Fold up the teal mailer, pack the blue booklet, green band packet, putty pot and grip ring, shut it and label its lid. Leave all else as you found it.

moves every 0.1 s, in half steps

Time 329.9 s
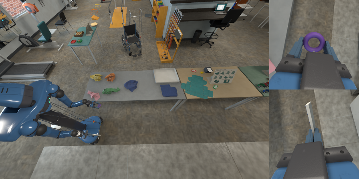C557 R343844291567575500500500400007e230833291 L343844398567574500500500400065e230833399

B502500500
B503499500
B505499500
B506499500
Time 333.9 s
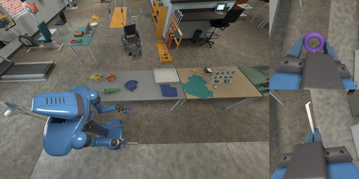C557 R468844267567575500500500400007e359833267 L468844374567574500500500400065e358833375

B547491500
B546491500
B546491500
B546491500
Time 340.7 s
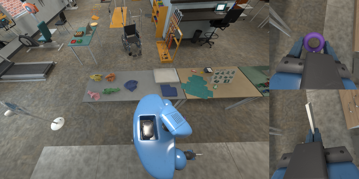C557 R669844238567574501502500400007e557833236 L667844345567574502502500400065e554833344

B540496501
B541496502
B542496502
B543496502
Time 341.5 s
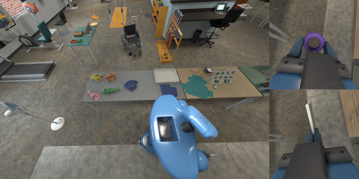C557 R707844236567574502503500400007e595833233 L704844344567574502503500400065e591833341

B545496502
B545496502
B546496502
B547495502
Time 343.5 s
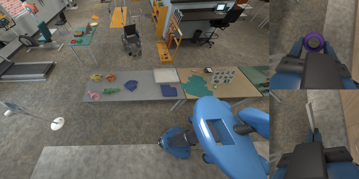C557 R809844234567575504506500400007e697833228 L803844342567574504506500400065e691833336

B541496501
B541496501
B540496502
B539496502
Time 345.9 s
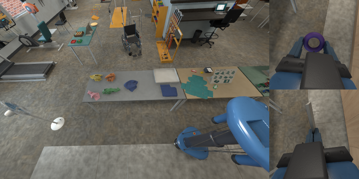C557 R888844235566575505508500400007e777833227 L880844342567574506508501400065e768833334

B511499500
B509499500
B508499501
B507499501
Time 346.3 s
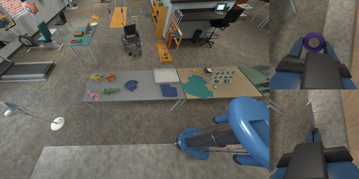C557 R893844235567574505508500400007e782833226 L885844342567574506508500400065e773833334

B505499500
B503500500
hold
B501500502
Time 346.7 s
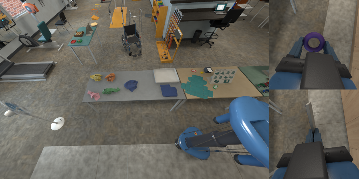C557 R895844235566575506508500400007e783833226 L886844342567574506508501400065e774833334

B502499507
B505499515
B507498522
B509498529
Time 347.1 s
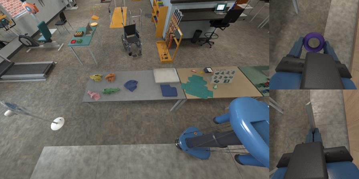C557 R897844239566574508511500401007e787833226 L885844345567574508511500401065e774833334

B511497536
B513497542
B515497548
B516497554
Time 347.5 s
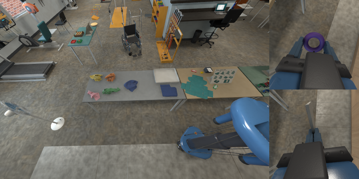C557 R907844252565574515523500403007e799833228 L883844357565574516523500403065e773833332

B518496560
B520496565
B521496569
B522496572
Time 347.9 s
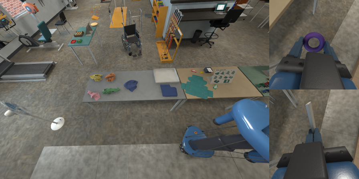C557 R918844277561574527541500409007e818833232 L875844375561574527540500409065e771833330

B523496576
B524496578
B524496581
B525495582
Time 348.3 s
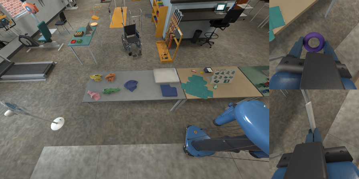C557 R925844309553574541561500421007e838833243 L860844394553574541561500420065e770833327

B526495583
B526495584
B525496583
B525496581
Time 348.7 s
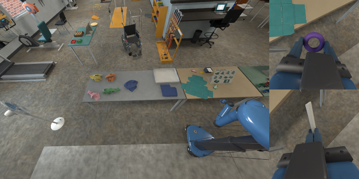C557 R924844350539575554581500441007e857833260 L837844413539574554581501441065e770833323

B525496580
B524496578
B522496575
B521496571
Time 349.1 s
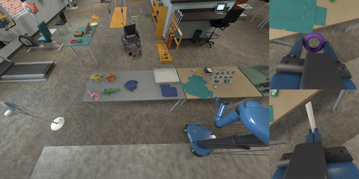C557 R915844379527575561591500459007e870833279 L817844423527574561591500459065e770833320

B520496568
B520496564
B518496558
B516496553
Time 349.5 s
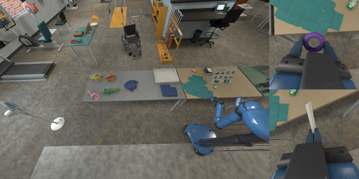C557 R901844404514574565598500479007e877833297 L796844427514574566598500479065e771833317

B514497547
B512497541
B510498534
B508498528
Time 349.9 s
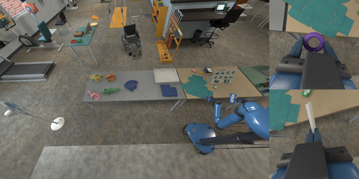C557 R888844421504575567600500494007e880833309 L780844428504574567600500493065e772833316

B507499521
B504499514
B502499506
hold
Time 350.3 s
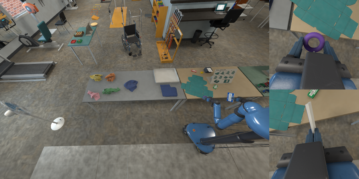C557 R883844426501575567600500498007e880833313 L776844428501574567600500498065e772833315

hold
hold
hold
hold
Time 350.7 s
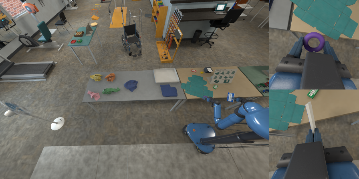C557 R883844425501574567600500498007e881833313 L776844427501574567600500498065e772833315

R500498500 L500498500
R500486500e500486500 L500486500e500486500
R500468500e500468500 L500468500e500468500
R500456500e500458500 L500456500e500458500
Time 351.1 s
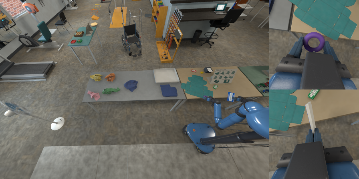C557 R883841426501574567600500498007e880830313 L776841428501574567600500498065e773830315

R500454497e500458500 L500454497e500458500
R499458499e500460500 L499458499e500460500
R500470500e500464497 L500470500e500464497
R500486500e500480497 Le500480497
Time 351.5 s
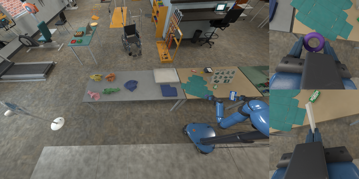C557 R883832425501574567600500498007e881821313 L776832428501574567600500498065e773821315

R500496500 L500496500
L500498500
hold
hold
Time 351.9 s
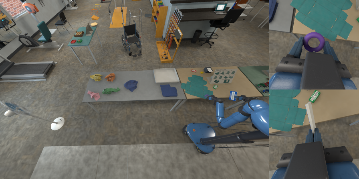C557 R883832425501574567600500498007e881821313 L776832428501574567600500498065e772821315

hold
B503501500
B507503501
B513504501
B518506501
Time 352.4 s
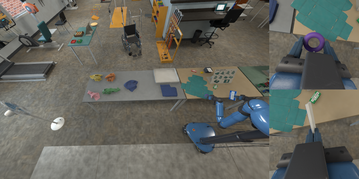C557 R882831428501574567600500498007e880821316 L775831430501574567600501498065e772821318

B523508502
B527510502
B531511502
B534512502
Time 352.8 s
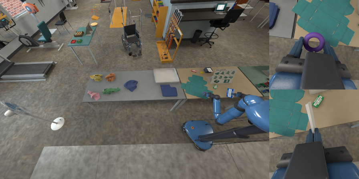C557 R877832440501574567600500499007e876821328 L770832442501574567600500499065e768821329

B537513503
B539513503
B541514503
B542514503
